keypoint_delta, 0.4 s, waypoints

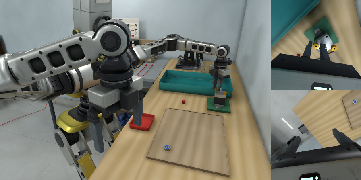R -42 270 363, 0 100 0, 66 0 75, 110. L 447 464 1015, -1 100 0, 37 1 -93, 26. Base. Camera 1369, -1 42 91, 100 3 0

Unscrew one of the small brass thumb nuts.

R500500500 L500500500487500497513500503 B500500500
